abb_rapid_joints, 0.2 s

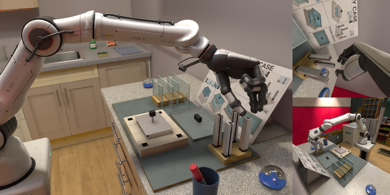R joints 11 34 67 -54 44 -12, 820 -281 1099, -1 -67 -74, 100 -2 0, 31, tips 22 41 177, 34 93 178, 9 93 178, -14 57 94, -31 55 84. Torso joints 483. Base. Camera 333 -742 1430, 29 86 -42, 94 -35 -6
MoveAbsJ [11.1,33.6,67.1,-54.3,44.4,-11.7], vmax, fine, tool0;
g_MoveTo 30.9;
Set_thumb [21.7,40.5,176.6];
Set_index [33.8,92.5,178.1];
Set_middle [9.5,92.9,178.4];
Set_ring [-13.9,57.3,93.7];
Set_little [-30.6,55.4,84.3];
Set_torso [483.0];
Set_base [0.0,0.0,0.0];

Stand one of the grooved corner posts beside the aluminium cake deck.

MoveAbsJ [10.8,34.0,68.2,-56.0,43.7,-9.0], vmax, fine, tool0;
g_MoveTo 31.1;
Set_thumb [22.0,40.3,176.6];
Set_index [33.8,93.1,178.1];
Set_little [-30.5,55.4,84.7];
Set_base [-0.1,0.0,0.0];
